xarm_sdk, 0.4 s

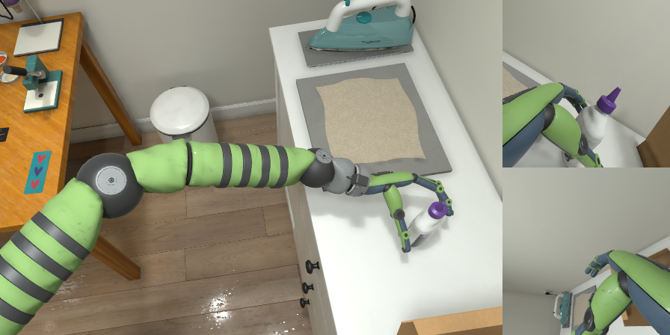R 554 -267 415, 67 72 -16, 65 -68 -34, 118, tips 15 -28 141, 23 110 144, 6 110 144. L 795 -174 73, -20 -86 -47, -97 25 -5, 99, tips 14 18 144, 23 -95 144, 6 -97 144. Camera 402 -116 825, 35 35 -87, 61 -79 -8
right.set_servo_cartesian([554.3, -267.0, 415.4, -115.3, -68.1, -19.2])
right.set_gripper_position(850)
right.move_thumb(15.1, -27.7, 140.8)
right.move_index(23.2, 110.2, 143.8)
right.move_middle(6.2, 110.4, 143.8)
left.set_servo_cartesian([795.3, -174.4, 73.2, -174.2, -61.7, -109.7])
left.set_gripper_position(710)
left.move_thumb(14.3, 17.9, 144.1)
left.move_index(22.6, -95.0, 144.1)
left.move_middle(5.8, -96.6, 143.9)

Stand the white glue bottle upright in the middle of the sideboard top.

right.set_servo_cartesian([554.2, -267.2, 415.5, -115.3, -68.1, -19.2])
left.set_servo_cartesian([799.1, -157.7, 83.5, -174.2, -61.7, -109.7])
left.set_gripper_position(716)
left.move_thumb(14.8, 17.1, 143.0)
left.move_index(22.7, -96.6, 143.3)
left.move_middle(5.8, -96.9, 143.6)
